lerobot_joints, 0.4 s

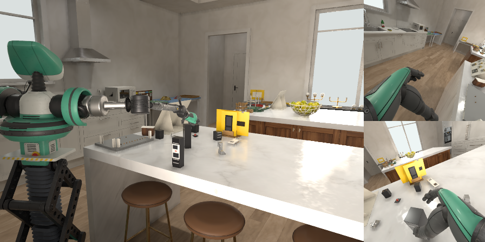R joints 31 94 -43 69 96 -20 66, 503 -719 191, 72 25 -65, 33 -94 0, 72, tips 15 3 124, 24 90 126, 6 90 125, -10 40 66, -21 39 59. L joints -21 77 37 129 76 -50 77, 464 269 286, 32 -69 -65, -91 -41 0, 96, tips 15 12 123, 21 -106 124, 4 -106 125, -13 -107 122, -28 -104 102. Torso joints 350. Base. Camera -1169 -854 519, 98 11 -19, 11 -99 0
{"right_j1.pos": 31.4, "right_j2.pos": 94.2, "right_j3.pos": -43.0, "right_j4.pos": 69.0, "right_j5.pos": 96.2, "right_j6.pos": -19.9, "right_j7.pos": 65.6, "right_grip.pos": 75, "right_thumb_x.pos": 15.1, "right_thumb_y.pos": 3.4, "right_thumb_z.pos": 124.3, "right_index_x.pos": 23.7, "right_index_y.pos": 90.4, "right_index_z.pos": 125.6, "right_middle_x.pos": 6.0, "right_middle_y.pos": 90.1, "right_middle_z.pos": 125.3, "right_ring_x.pos": -9.8, "right_ring_y.pos": 40.0, "right_ring_z.pos": 65.9, "right_little_x.pos": -21.1, "right_little_y.pos": 39.2, "right_little_z.pos": 59.5, "left_j1.pos": -20.7, "left_j2.pos": 77.4, "left_j3.pos": 36.8, "left_j4.pos": 128.5, "left_j5.pos": 76.5, "left_j6.pos": -50.4, "left_j7.pos": 76.8, "left_grip.pos": 100, "left_thumb_x.pos": 15.0, "left_thumb_y.pos": 12.0, "left_thumb_z.pos": 123.1, "left_index_x.pos": 21.1, "left_index_y.pos": -105.6, "left_index_z.pos": 124.2, "left_middle_x.pos": 4.0, "left_middle_y.pos": -106.2, "left_middle_z.pos": 125.3, "left_ring_x.pos": -12.5, "left_ring_y.pos": -106.9, "left_ring_z.pos": 121.5, "left_little_x.pos": -28.1, "left_little_y.pos": -104.4, "left_little_z.pos": 102.2, "t1.pos": 350.3, "forward.pos": 0.0, "left.pos": 0.0, "turn_left.pos": 0.0}

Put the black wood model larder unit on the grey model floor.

{"right_j1.pos": 32.5, "right_j2.pos": 86.0, "right_j3.pos": -40.4, "right_j4.pos": 65.7, "right_j5.pos": 82.4, "right_j6.pos": -21.1, "right_j7.pos": 72.9, "right_grip.pos": 75, "right_thumb_x.pos": 15.1, "right_thumb_y.pos": 3.2, "right_thumb_z.pos": 124.3, "right_index_x.pos": 23.7, "right_index_y.pos": 90.5, "right_index_z.pos": 125.6, "right_middle_x.pos": 6.0, "right_middle_y.pos": 90.0, "right_middle_z.pos": 125.3, "right_ring_x.pos": -10.0, "right_ring_y.pos": 40.6, "right_ring_z.pos": 66.1, "right_little_x.pos": -20.8, "right_little_y.pos": 39.2, "right_little_z.pos": 59.5, "left_j1.pos": -20.7, "left_j2.pos": 77.2, "left_j3.pos": 37.0, "left_j4.pos": 128.6, "left_j5.pos": 76.5, "left_j6.pos": -50.5, "left_j7.pos": 76.6, "left_grip.pos": 100, "left_thumb_x.pos": 15.0, "left_thumb_y.pos": 12.0, "left_thumb_z.pos": 123.1, "left_index_x.pos": 21.1, "left_index_y.pos": -105.6, "left_index_z.pos": 124.2, "left_middle_x.pos": 4.0, "left_middle_y.pos": -106.2, "left_middle_z.pos": 125.3, "left_ring_x.pos": -12.6, "left_ring_y.pos": -106.9, "left_ring_z.pos": 121.5, "left_little_x.pos": -28.2, "left_little_y.pos": -104.4, "left_little_z.pos": 102.2, "t1.pos": 350.3, "forward.pos": -0.1, "left.pos": -0.1, "turn_left.pos": 0.0}
